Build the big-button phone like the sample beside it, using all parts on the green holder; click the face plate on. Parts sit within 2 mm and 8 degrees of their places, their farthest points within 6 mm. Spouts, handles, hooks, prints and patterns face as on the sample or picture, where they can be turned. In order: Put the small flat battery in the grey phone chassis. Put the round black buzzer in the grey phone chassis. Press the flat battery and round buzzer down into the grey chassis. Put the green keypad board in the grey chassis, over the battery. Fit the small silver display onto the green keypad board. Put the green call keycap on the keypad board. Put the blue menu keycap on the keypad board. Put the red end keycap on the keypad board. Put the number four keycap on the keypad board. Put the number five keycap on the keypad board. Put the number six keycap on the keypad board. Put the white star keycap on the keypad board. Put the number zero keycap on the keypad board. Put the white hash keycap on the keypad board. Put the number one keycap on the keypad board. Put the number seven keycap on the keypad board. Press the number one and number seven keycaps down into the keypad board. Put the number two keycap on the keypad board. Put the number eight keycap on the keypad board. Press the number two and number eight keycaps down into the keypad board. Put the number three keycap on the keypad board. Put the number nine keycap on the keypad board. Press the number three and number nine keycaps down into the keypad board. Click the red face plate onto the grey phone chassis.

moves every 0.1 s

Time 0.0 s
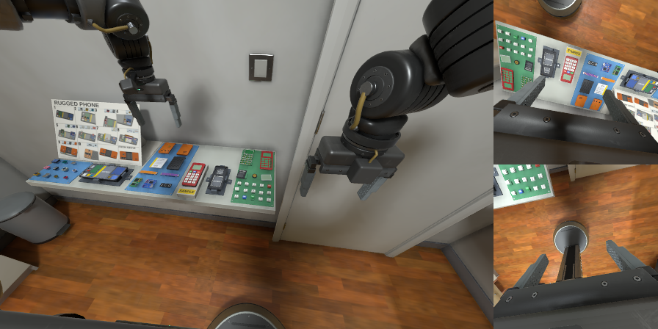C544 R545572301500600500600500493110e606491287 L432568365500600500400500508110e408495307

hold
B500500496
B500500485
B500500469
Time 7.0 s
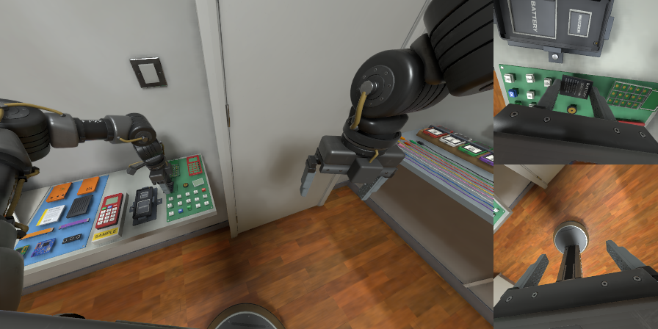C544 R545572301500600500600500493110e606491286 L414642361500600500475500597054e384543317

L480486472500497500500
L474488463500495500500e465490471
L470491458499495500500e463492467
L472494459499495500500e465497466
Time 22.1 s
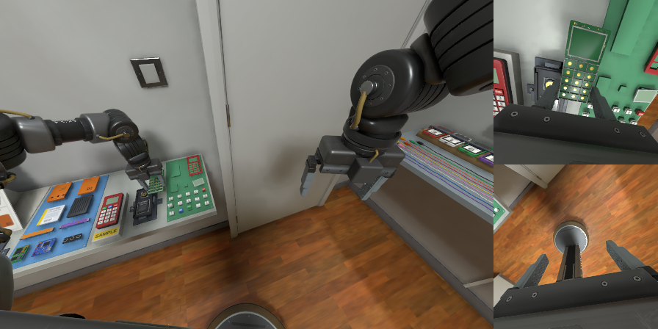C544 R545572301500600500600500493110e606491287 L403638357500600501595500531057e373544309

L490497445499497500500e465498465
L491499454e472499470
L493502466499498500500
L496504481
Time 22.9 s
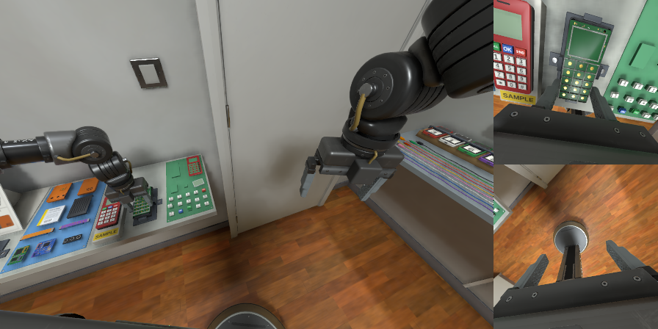C544 R545572301500600500600500493110e606492287 L398640336500600500594500534057e361545296

hold
hold
L501501500
L501502500500501500500
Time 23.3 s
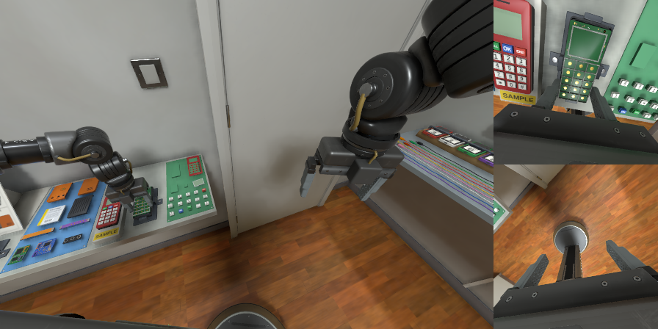C544 R545572301500600500600500493110e606492287 L398640336500600500594500534057e361546296

hold
L500502499
L500503499
L500504499
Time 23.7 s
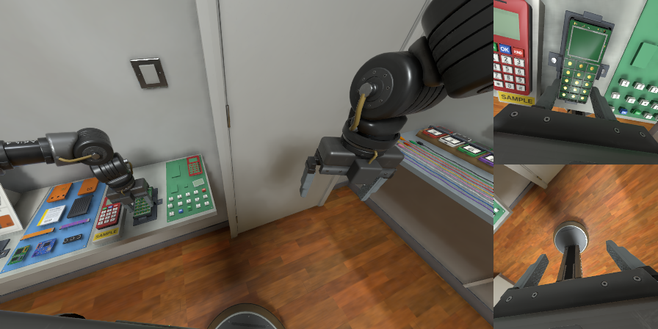C544 R545572301500600500600500493110e606492287 L399641336500600500594500534057e361546296

hold
hold
L500501500
L500499500
L500498500
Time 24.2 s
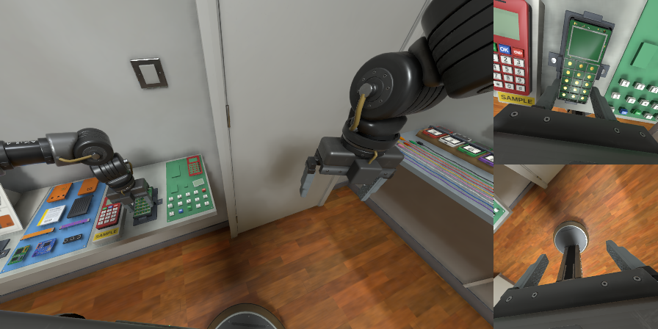C544 R545572301500600500600500493110e606492287 L398641336500600500594500534057e361546296

L500498499
L500499499
L500500499
L500502499
L500504499
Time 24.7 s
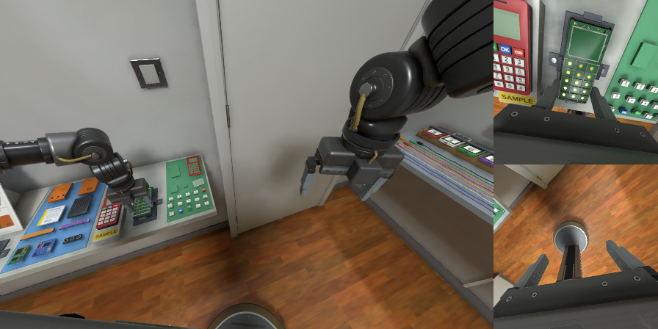C544 R545572301500600500600500493110e606492287 L398641336500600500594500534057e361546296

hold
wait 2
L500500499500500500510
L500500499500500500506
hold
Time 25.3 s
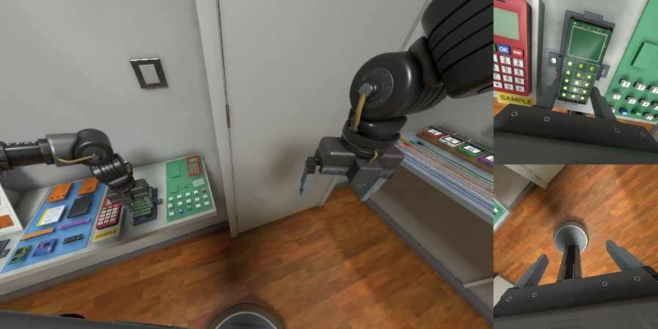C544 R545572301500600500600500493110e606492287 L398641336500600501594500534060e361546296

hold
L500499500
L500496501
L501493501500500500492
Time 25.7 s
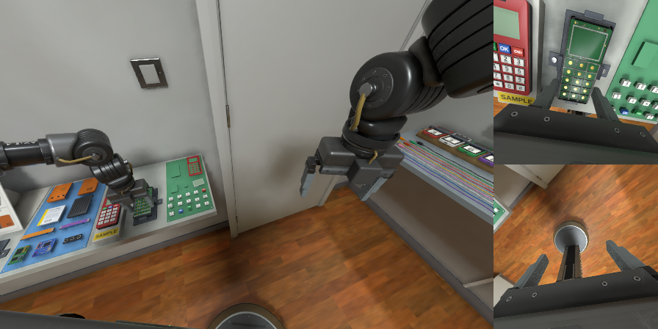C544 R545572301500600500600500493110e606492287 L398641336500600500594500534063e361546296

L505493504
L511496508500499500500
L522498517500498500500
L531500524499497500500
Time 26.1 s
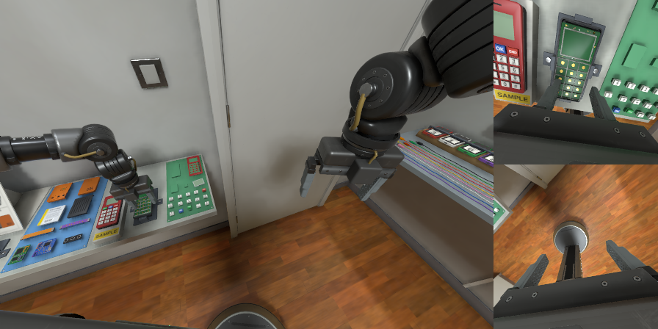C544 R545572301500600500600500493110e606492287 L403639339500600500594500535055e364545300

L538501531500497500500
L542502533500497500500e539498535
L544502534500496500500e542498534
L543502533500496500500
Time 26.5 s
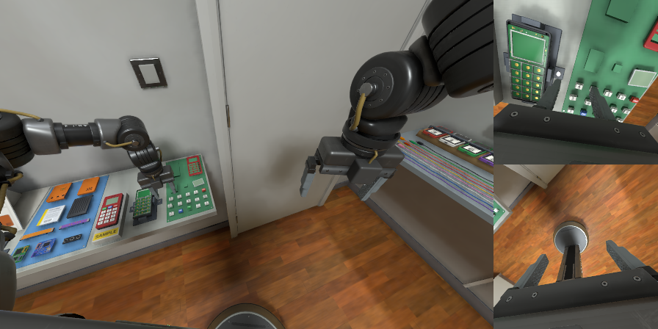C544 R545572301500600500600500493110e606491287 L419640352500600500592500539055e380544314

L543503534501496500500
L543504534501496500500
L539505531500497500500
L535505527500497500500
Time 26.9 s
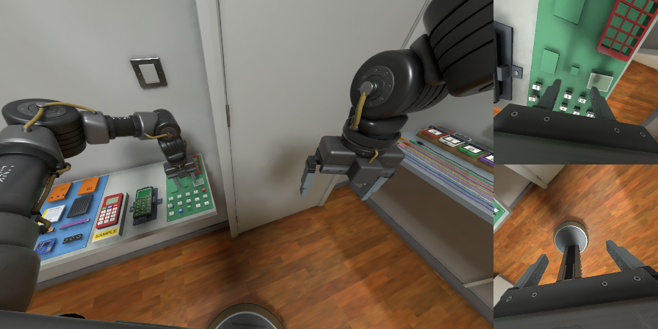C544 R545572301500600500600500493110e606491287 L436641366500600500590500544055e399547325

L526505520
L517504513
L507505506501499499500
L502505502
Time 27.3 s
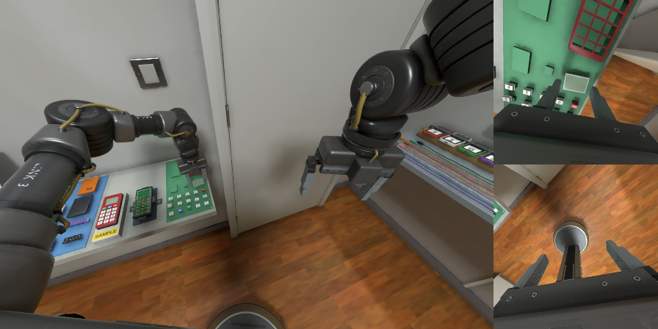C544 R545572301500600500600500493110e606491287 L444643372500600500589500546055e409549329

L499504500
hold
L500500500
hold
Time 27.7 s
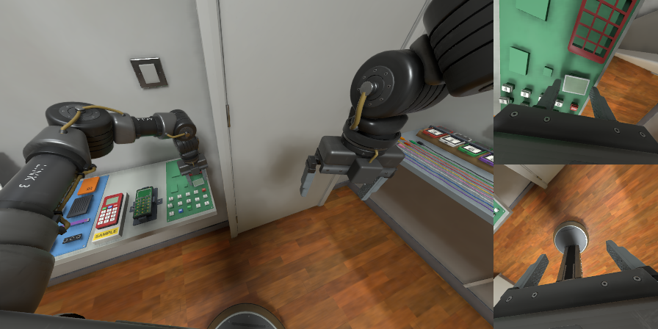C544 R545572301500600500600500493110e606491287 L444644372501600500588499547055e409550329

hold
L500504500
L499507500500500501500
L499506500
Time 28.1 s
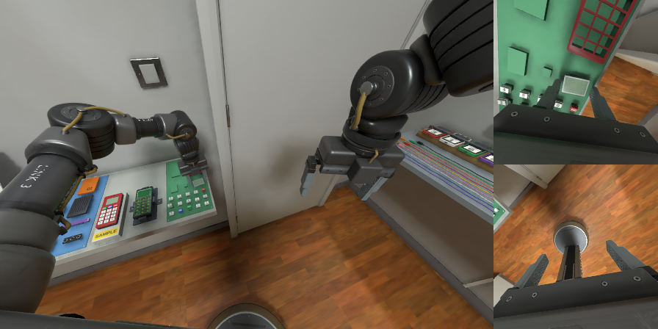C544 R545572301500600500600500493110e606491287 L444646372500600500588500547055e409551329

L500502500
hold
L500500500500500500484
L500500500
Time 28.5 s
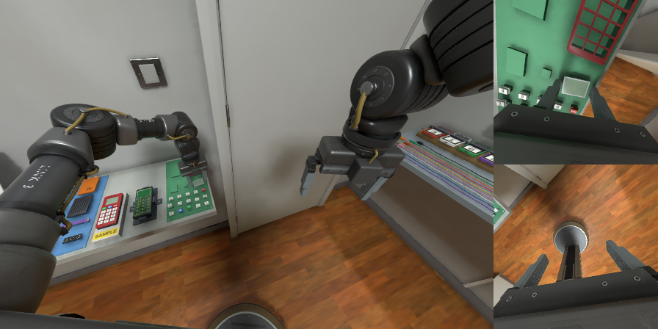C544 R545572301500600500600500493110e606491287 L444646372500600500588500547047e409551329

hold
hold
L500499500
L500495500
L499490499500500500490
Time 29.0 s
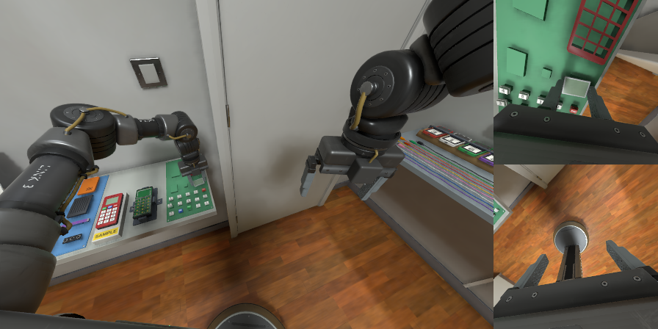C544 R545572301500600500600500493110e606491287 L444646372500600500588500547046e409551329

L494490497
L488492495500501500500
L476493492500502500500
L466493488500503500500e469491488
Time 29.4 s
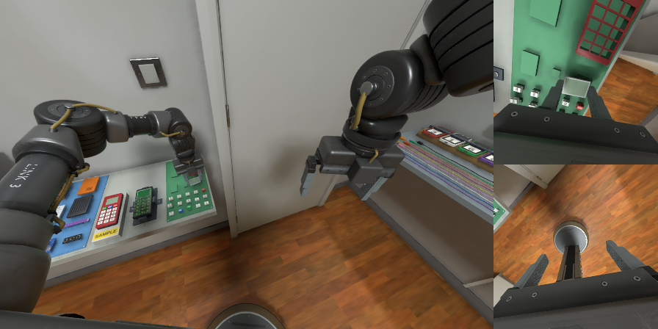C544 R545572301500600500600500493110e606491287 L439642371499600500589500545046e404548327

L457494484499503499500e461490483
L453494482499503499500e460489480
L451494481500504500500e459492477
L452493482500504500500
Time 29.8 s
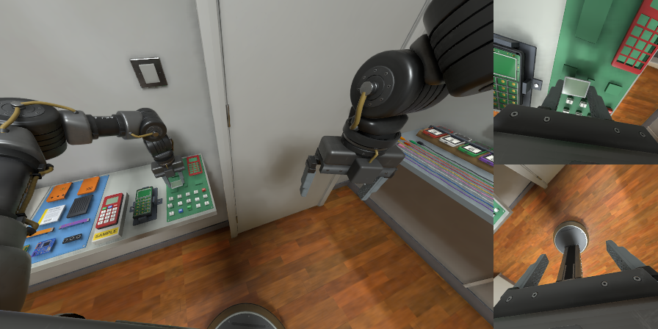C544 R545572301500600500600500493110e606491287 L421639364500600500591500541046e388544319

L451495482500504500500
L452495482500503500500
L455497483500503501500
L460498485500503501500
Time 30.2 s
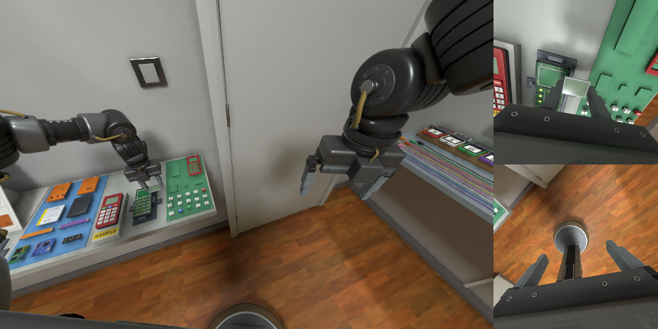C544 R545571301500600500600500493110e606491286 L401637357500600500593500537046e373543308

L471500489
L482501493499501500500
L492504497
L497506499
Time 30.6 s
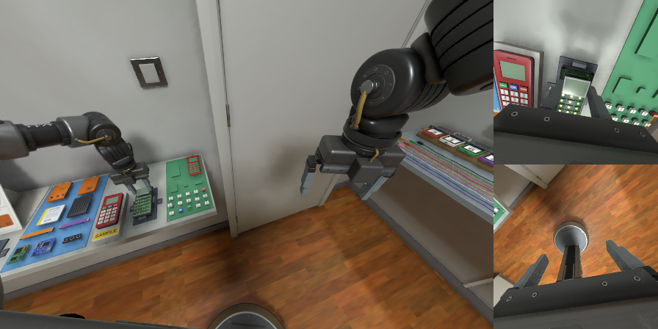C544 R545571301500600500600500493110e606491287 L392638353500600500594500535046e368544304

hold
L500502500
L500500500501500500500
hold
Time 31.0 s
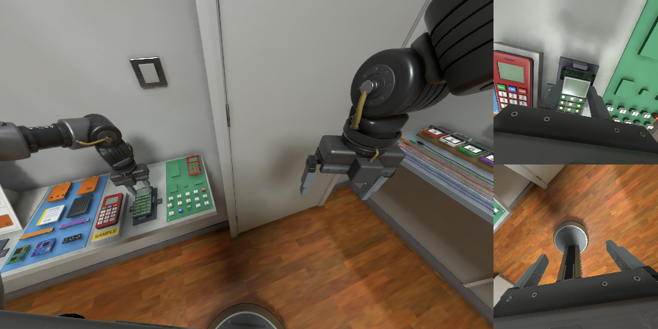C544 R545571301500600500600500493110e606491286 L392639353500600500594500535046e368544304

hold
L500501500
L500503501
L500504501
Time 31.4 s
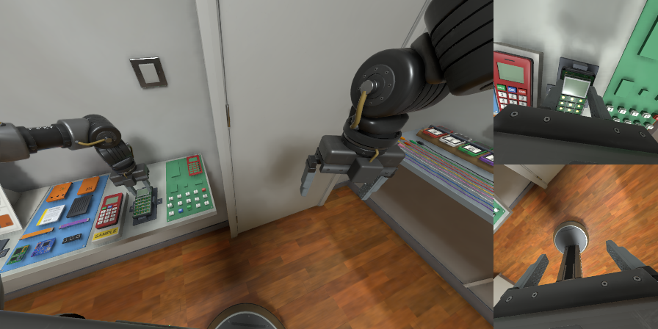C544 R545571301500600500600500493110e606491286 L392639353500600500594500535046e368544304

L500504500
hold
hold
L500500500
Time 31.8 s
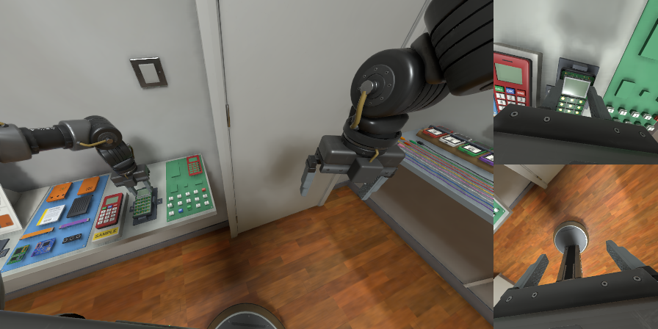C544 R545571301500600500600500493110e606491287 L392640354500600500594500535046e368545304

L500498500
hold
hold
hold
L500500499
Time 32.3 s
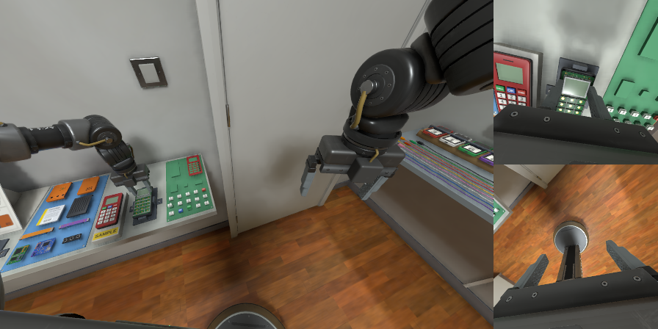C544 R545571301500600500600500493110e606491287 L392640354500600500594500535046e368545304

L499502500
L499503500
L500502500
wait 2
L500501500
L500500500500500500510
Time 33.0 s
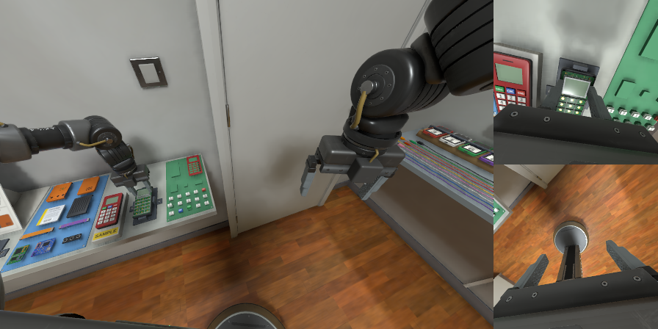C544 R545571301500600500600500493110e606491287 L392640354500600500594500535046e368545304

L500500500500500500506
hold
hold
hold
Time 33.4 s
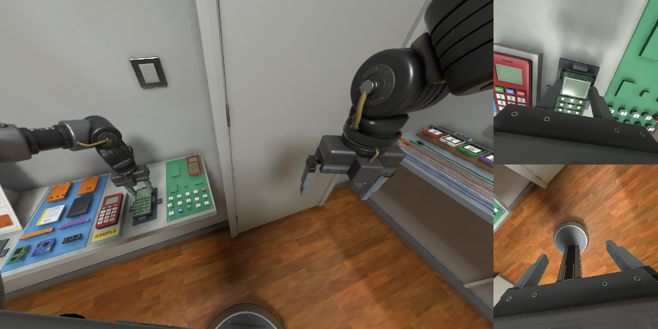C544 R545571301500600500600500493110e606491286 L392640353500600500594500535052e368545304

hold
L500499500
L500497500
L500495500
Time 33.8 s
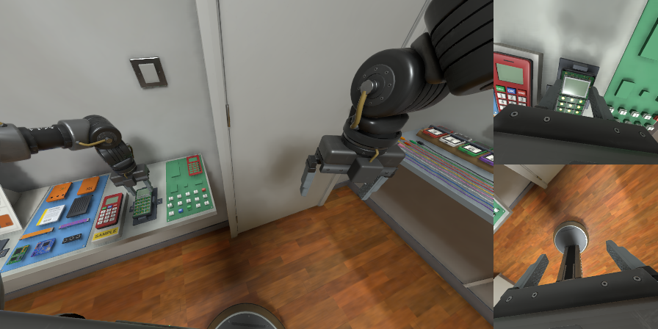C544 R545571301500600500600500493110e606491286 L392640353500600500594500535052e368545303

L501495499
hold
hold
hold
L500500500500500500468
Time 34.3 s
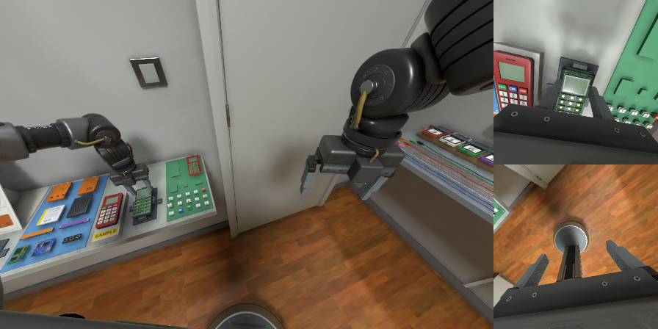C544 R545571301500600500600500493110e606491286 L392639353500600500594500535052e367544303

hold
hold
hold
hold
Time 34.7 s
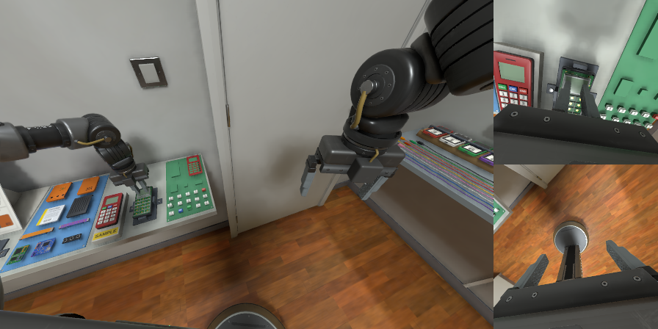C544 R545571301500600500600500493110e606491286 L392639353500600500594500535020e367544303

hold
L500501500
L500504500
L500507500
L500508500
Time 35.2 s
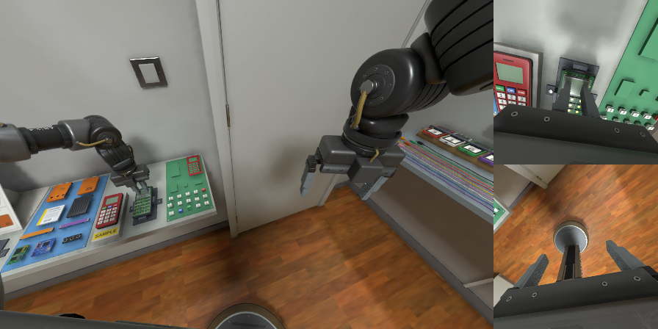C544 R545571301500600500600500493110e606491287 L392640354500600500594500535020e368545304

L499510501
L499516501e503505504
L498518502
hold
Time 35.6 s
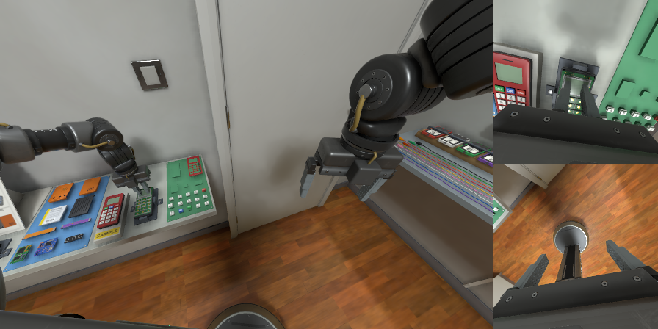C543 R545573301500600501600500493110e605492289 L391641355500600501594500535020e367546306

hold
hold
hold
L499508500
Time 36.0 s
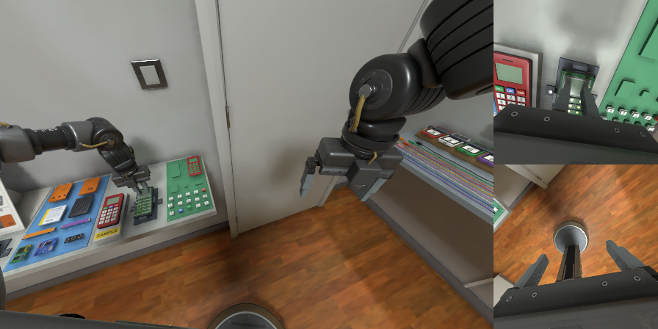C543 R545572301500600501600500493110e605492289 L391641355500600501594500535020e368546306

L500499500
L500494500
L501491499500502500500
L508491496500507500500
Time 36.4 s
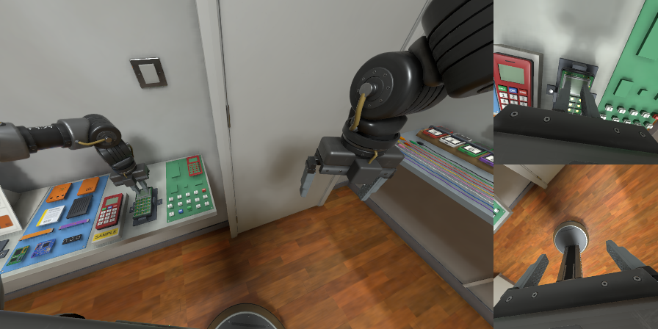C544 R545572301500600500600500493110e606492286 L393639353500600500594500533020e368544303

L517494494500514500500
L531499492500527500500
L543502489500538500500
L551503487500546500500e519493516
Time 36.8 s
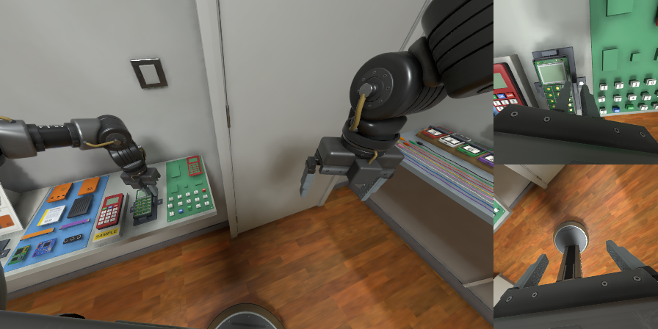C544 R545572301500600500600500493110e606492287 L406639349500600500600500491020e371543306

L553503485500548500500e524492519
L554504484500548500500e527494521
L554505484500548500500
L552507485499547499500
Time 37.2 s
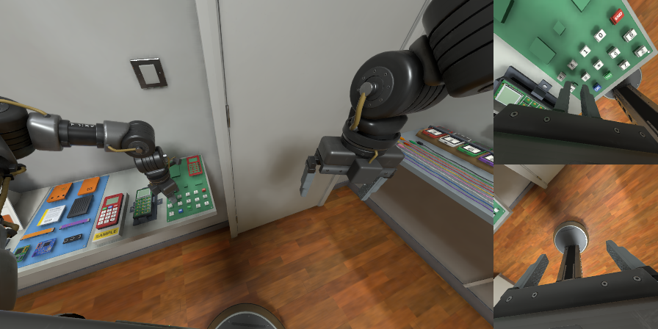C544 R545572301500600500600500493110e606491287 L428640343499600501571501430020e381540315

L548507487499544499500
L537507490500533500500
L525506493500522500500
L512505496500511499500
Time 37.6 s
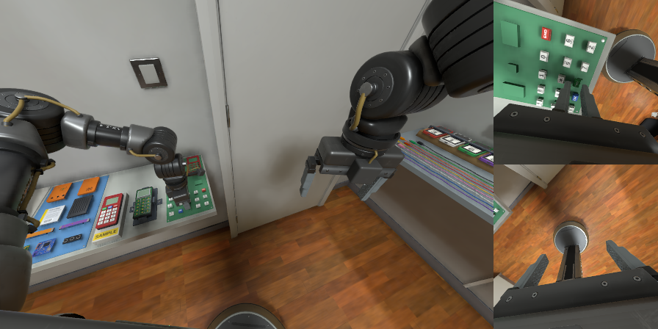C544 R545572301500600500600500493110e606491287 L442643339500600500535500406020e393541321

L504505499
hold
hold
hold
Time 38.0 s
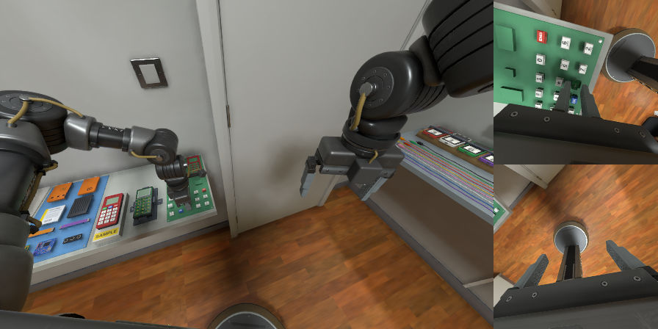C544 R545572301500600500600500493110e606491287 L442644339501600500534500406020e394542322

hold
L500504500500500501500
L499507500
hold
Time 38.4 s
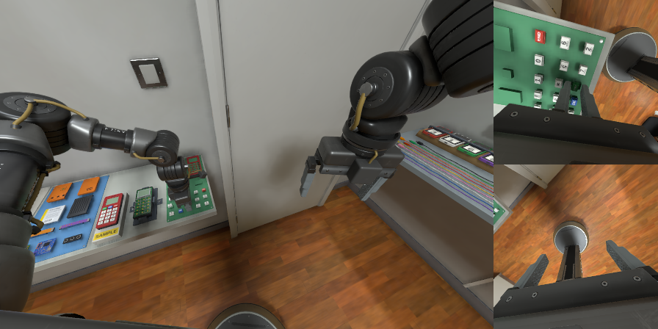C544 R545572301500600500600500493110e606492287 L442646339500600500534500406020e394543322

L499502501500500500487
L500500500
hold
hold
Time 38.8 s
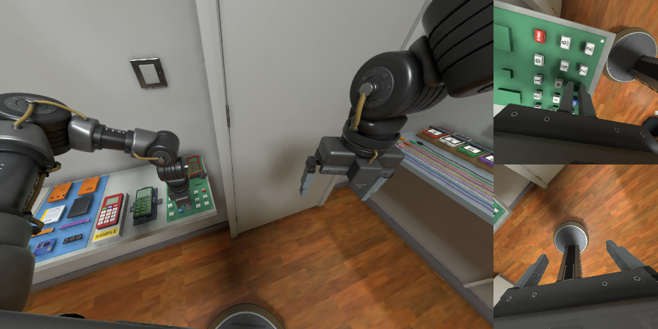C544 R545572301500600500600500493110e606492287 L442646339500600500534500406010e394543322

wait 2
L500499500
L500494500
L500490500500499500500e498490498
L497490500500495500500e497491497
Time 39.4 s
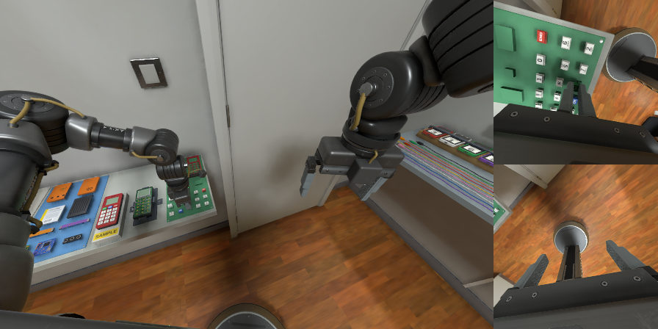C544 R545572301500600500600500493110e606491287 L442644340500600500534500406010e394541322

L494494500500489500500e493495496
L488495501500479500500e489498494
L482495501500469500500e483500491
L475495502500458500500e479501488
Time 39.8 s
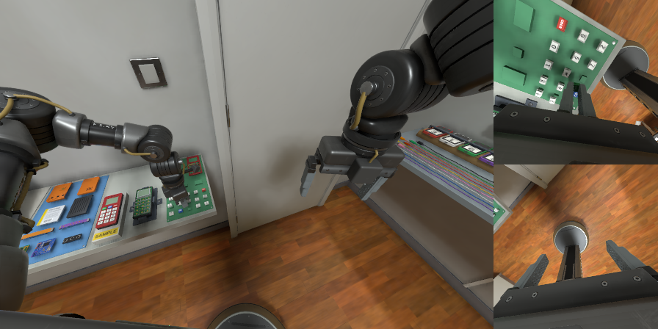C544 R545572301500600500600500493110e606491287 L437641340500600500559500419010e389540320

L471494502500450500500e475501485
L468494503500445500500e476501484
L467495503500443500500
L466495503500441500500
